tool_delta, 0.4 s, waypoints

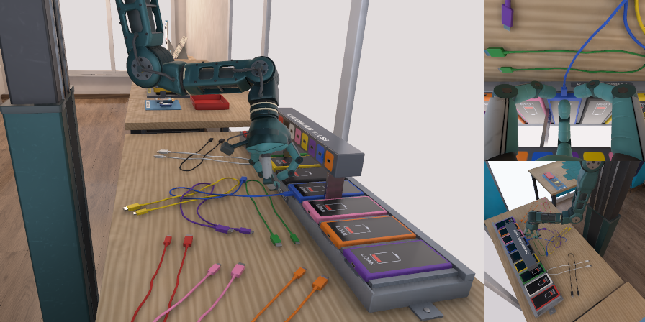R 98 343 757, 29 95 6, 27 -14 95, 21, tips 0 -23 137, 22 13 137, -7 4 131. Base. Camera 412, 2 36 93, 100 -4 0

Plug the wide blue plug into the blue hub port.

R552528462485500464506t500500500i497498500m488507506 B500500500
